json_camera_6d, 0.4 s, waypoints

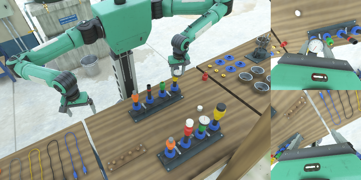R -258 110 851, 12 69 72, -99 13 4, 108. L 251 -100 1042, 10 69 72, -99 14 1, 51. Base. Camera 983, -11 -68 -72
{"right": {"position": [-0.258, 0.110, 0.851], "rotation": [0.070, 0.717, -0.694, -0.991, 0.131, 0.035], "gripper": 0.108}, "left": {"position": [0.251, -0.100, 1.042], "rotation": [0.090, 0.711, -0.698, -0.990, 0.137, 0.012], "gripper": 0.051}, "base": [0.000, 0.000, 0.000]}

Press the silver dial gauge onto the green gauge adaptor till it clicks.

{"right": {"position": [-0.258, 0.110, 0.852], "rotation": [0.070, 0.717, -0.694, -0.991, 0.130, 0.035], "gripper": 0.108}, "left": {"position": [0.170, -0.110, 1.047], "rotation": [0.082, 0.717, -0.692, -0.992, 0.127, 0.014], "gripper": 0.042}, "base": [0.000, 0.000, 0.000]}
